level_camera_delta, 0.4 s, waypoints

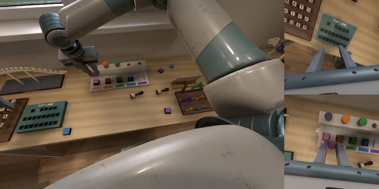R -248 417 389, -3 96 29, 99 -1 15, 27. L -511 363 155, 1 100 1, 79 -1 62, 50. Base. Camera 548, 0 85 53, 100 0 0

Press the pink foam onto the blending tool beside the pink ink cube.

R461507595501500501499 L500500500500500500500 B500500500
